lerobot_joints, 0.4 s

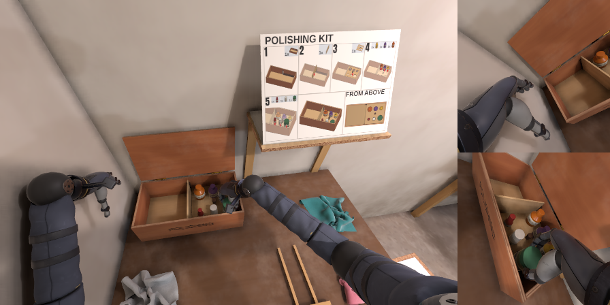R joints 25 20 -41 85 31 -57 -5, 543 -83 109, -1 -5 -100, 77 64 -4, 45, tips 16 16 124, 24 76 126, 7 76 125, -10 43 56, -22 42 51. L joints 15 13 8 113 15 -93 -2, 529 306 278, 0 0 -100, -100 0 0, 96, tips 15 12 123, 21 -106 124, 4 -106 125, -13 -107 122, -28 -104 102. Torso joints 893. Base. Head -10 44. Camera 131 -14 808, 71 -12 -70, -17 -99 0
{"right_j1.pos": 25.1, "right_j2.pos": 20.0, "right_j3.pos": -41.5, "right_j4.pos": 84.8, "right_j5.pos": 31.4, "right_j6.pos": -57.3, "right_j7.pos": -4.7, "right_grip.pos": 47, "right_thumb_x.pos": 15.9, "right_thumb_y.pos": 15.9, "right_thumb_z.pos": 124.3, "right_index_x.pos": 24.3, "right_index_y.pos": 76.2, "right_index_z.pos": 125.7, "right_middle_x.pos": 6.6, "right_middle_y.pos": 76.5, "right_middle_z.pos": 125.2, "right_ring_x.pos": -10.1, "right_ring_y.pos": 43.3, "right_ring_z.pos": 55.7, "right_little_x.pos": -22.0, "right_little_y.pos": 42.2, "right_little_z.pos": 50.8, "left_j1.pos": 15.4, "left_j2.pos": 13.1, "left_j3.pos": 8.4, "left_j4.pos": 113.2, "left_j5.pos": 15.3, "left_j6.pos": -92.9, "left_j7.pos": -2.4, "left_grip.pos": 100, "left_thumb_x.pos": 15.0, "left_thumb_y.pos": 12.0, "left_thumb_z.pos": 123.1, "left_index_x.pos": 21.1, "left_index_y.pos": -105.7, "left_index_z.pos": 124.2, "left_middle_x.pos": 4.0, "left_middle_y.pos": -106.2, "left_middle_z.pos": 125.3, "left_ring_x.pos": -12.6, "left_ring_y.pos": -106.9, "left_ring_z.pos": 121.5, "left_little_x.pos": -28.1, "left_little_y.pos": -104.4, "left_little_z.pos": 102.2, "t1.pos": 893.1, "forward.pos": 0.0, "left.pos": 0.0, "turn_left.pos": 0.0, "pan.pos": -9.5, "tilt.pos": 44.1}

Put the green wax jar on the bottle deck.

{"right_j1.pos": 24.6, "right_j2.pos": 19.4, "right_j3.pos": -41.8, "right_j4.pos": 82.5, "right_j5.pos": 31.2, "right_j6.pos": -55.1, "right_j7.pos": -5.5, "right_grip.pos": 32, "right_thumb_x.pos": 17.7, "right_thumb_y.pos": 42.8, "right_thumb_z.pos": 118.4, "right_index_x.pos": 22.8, "right_index_y.pos": 62.7, "right_index_z.pos": 122.5, "right_middle_x.pos": 6.3, "right_middle_y.pos": 64.0, "right_middle_z.pos": 121.9, "right_ring_x.pos": -10.2, "right_ring_y.pos": 43.5, "right_ring_z.pos": 55.5, "right_little_x.pos": -21.7, "right_little_y.pos": 42.2, "right_little_z.pos": 50.9, "left_j1.pos": 15.4, "left_j2.pos": 13.1, "left_j3.pos": 8.5, "left_j4.pos": 113.2, "left_j5.pos": 15.3, "left_j6.pos": -92.9, "left_j7.pos": -2.4, "left_grip.pos": 100, "left_thumb_x.pos": 15.0, "left_thumb_y.pos": 12.0, "left_thumb_z.pos": 123.1, "left_index_x.pos": 21.1, "left_index_y.pos": -105.6, "left_index_z.pos": 124.2, "left_middle_x.pos": 4.0, "left_middle_y.pos": -106.2, "left_middle_z.pos": 125.3, "left_ring_x.pos": -12.6, "left_ring_y.pos": -106.9, "left_ring_z.pos": 121.5, "left_little_x.pos": -28.1, "left_little_y.pos": -104.4, "left_little_z.pos": 102.2, "t1.pos": 893.1, "forward.pos": 0.1, "left.pos": 0.0, "turn_left.pos": 0.0, "pan.pos": -9.5, "tilt.pos": 44.1}
